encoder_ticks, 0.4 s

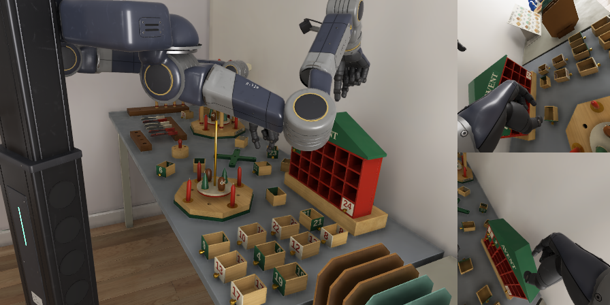R joints 75 82 -49 87 75 -92 3, 483 -451 372, 0 0 -100, 100 0 0, 22, tips 15 21 124, 15 73 126, 7 43 74, -10 40 66, -21 39 59. L joints -16 83 -86 63 85 -54 -18, 417 -263 195, 13 1 -99, 6 100 2, 13, tips 15 -27 125, 15 -66 125, 6 -44 74, -10 -40 66, -21 -39 59. Torso joints 579. Base. Camera -473 -745 568, 77 52 -37, 57 -82 4
2906,2984,1486,3039,2900,996,2084,22,15,21,124,15,73,126,7,43,74,-10,40,66,-21,39,59,1868,2988,1072,2770,3013,1437,1844,13,15,-27,125,15,-66,125,6,-44,74,-10,-40,66,-21,-39,59,579,0,0,2048

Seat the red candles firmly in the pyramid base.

2907,2983,1485,3040,2899,997,2084,22,15,21,124,16,73,125,7,43,74,-10,40,65,-21,39,59,1814,2982,1015,2790,2867,1472,2186,12,15,-27,125,15,-66,125,6,-44,75,-10,-40,66,-21,-39,59,580,0,0,2048
